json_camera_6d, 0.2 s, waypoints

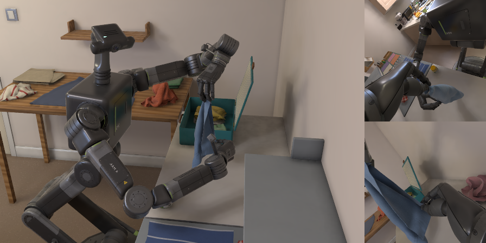R 140 90 1600, -37 -14 92, 90 -29 31, 0, tips 14 46 124, 21 55 127, 3 45 125, -12 47 122, -27 49 109. L 89 -94 1547, -2 91 42, 69 -29 66, 0, tips 11 -43 124, 21 -47 125, 9 -54 127, -13 -47 121, -28 -49 109. Base. Camera 951, 0 -90 -44
{"right": {"position": [0.140, 0.090, 1.600], "rotation": [-0.226, -0.945, -0.237, 0.903, -0.295, 0.313], "gripper": 0.000, "thumb": [0.014, 0.046, 0.124], "index": [0.021, 0.055, 0.127], "middle": [0.003, 0.045, 0.125], "ring": [-0.012, 0.047, 0.122], "little": [-0.027, 0.049, 0.109]}, "left": {"position": [0.089, -0.094, 1.547], "rotation": [-0.723, -0.303, 0.621, 0.691, -0.287, 0.664], "gripper": 0.000, "thumb": [0.011, -0.043, 0.124], "index": [0.021, -0.047, 0.125], "middle": [0.009, -0.054, 0.127], "ring": [-0.013, -0.047, 0.121], "little": [-0.028, -0.049, 0.109]}, "base": [0.000, 0.000, 0.000]}

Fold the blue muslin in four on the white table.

{"right": {"position": [0.138, 0.095, 1.571], "rotation": [-0.194, -0.968, -0.156, 0.938, -0.230, 0.258], "gripper": 0.000, "thumb": [0.021, 0.083, 0.101], "index": [0.019, 0.029, 0.114], "middle": [0.006, 0.036, 0.119], "ring": [-0.012, 0.047, 0.122], "little": [-0.028, 0.049, 0.109]}, "left": {"position": [0.092, -0.094, 1.547], "rotation": [-0.723, -0.298, 0.624, 0.691, -0.273, 0.670], "gripper": 0.000, "thumb": [0.021, -0.083, 0.101], "index": [0.018, -0.026, 0.114], "middle": [0.005, -0.038, 0.119], "ring": [-0.013, -0.047, 0.121], "little": [-0.028, -0.049, 0.109]}, "base": [0.000, 0.000, 0.000]}
